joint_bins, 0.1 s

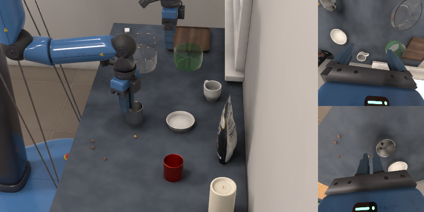R joints 0 -3 102 0 -99 26, 417 -214 854, 0 0 -100, 43 90 0, 15. L joints -24 25 87 0 -112 24, 533 18 977, 0 0 -100, 0 100 0, 94. Torso joints 766. Camera 650 -1522 1882, -8 79 -61, 100 10 0

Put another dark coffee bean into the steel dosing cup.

141 126 126 128 130 130 66 128 128 128 128 128 128 255 128
